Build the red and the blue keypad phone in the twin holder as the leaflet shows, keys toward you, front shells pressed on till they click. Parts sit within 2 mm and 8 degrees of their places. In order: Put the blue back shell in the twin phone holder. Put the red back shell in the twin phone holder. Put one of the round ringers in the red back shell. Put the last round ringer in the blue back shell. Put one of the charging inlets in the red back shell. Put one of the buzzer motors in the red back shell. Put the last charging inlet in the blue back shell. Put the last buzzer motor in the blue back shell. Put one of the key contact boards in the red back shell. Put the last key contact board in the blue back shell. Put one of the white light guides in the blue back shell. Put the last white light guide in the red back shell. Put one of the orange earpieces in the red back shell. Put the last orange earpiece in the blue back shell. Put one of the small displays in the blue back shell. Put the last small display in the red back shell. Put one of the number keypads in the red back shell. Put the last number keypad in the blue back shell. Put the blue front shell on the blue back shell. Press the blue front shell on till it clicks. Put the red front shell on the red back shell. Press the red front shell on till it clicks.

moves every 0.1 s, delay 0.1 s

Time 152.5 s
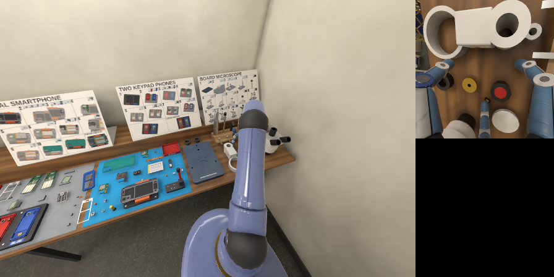C544 R552655393487595471517531593119t500432647i559534647m442533647e536568339

R504496498509504509500m504501500
R504496499510505510500m501501500
R503496499510505510500m495500500
R501498500506503506500m494500500
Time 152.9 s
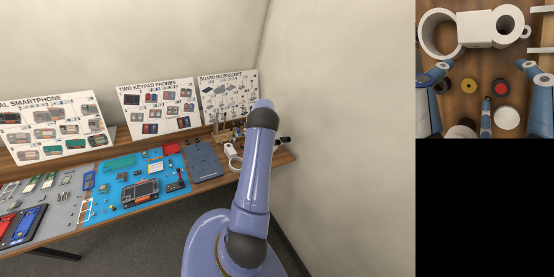C544 R554653393473595484519521596117t500432647i559534647m447535647e541564334

R498500500503501503500
R496500502m497500499
R497501502
R496501502
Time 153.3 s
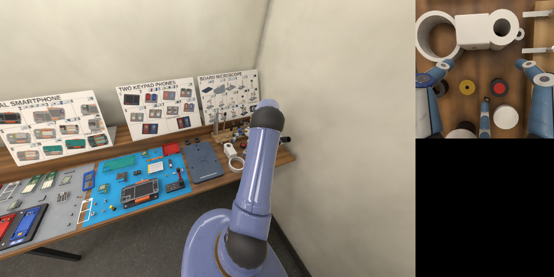C544 R553653393469594489520518596120t500432647i559534647m441534647e543561332

R496500502
R496500502
R496500502
hold
